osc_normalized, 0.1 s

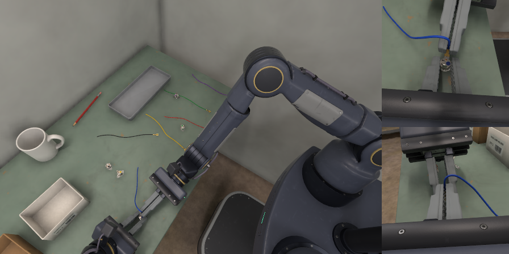R 477 228 891, 21 95 -24, 98 -21 0, 2. L 481 251 867, -7 -77 -63, -100 9 0, 15. Camera 359 269 1548, 21 -47 -86, -84 -53 8

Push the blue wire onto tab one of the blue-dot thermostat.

[-0.001, -0.002, -0.029, 0.000, 0.000, 0.000, 1.00, 0.000, 0.000, 0.000, 0.000, 0.000, 0.000, 1.00]
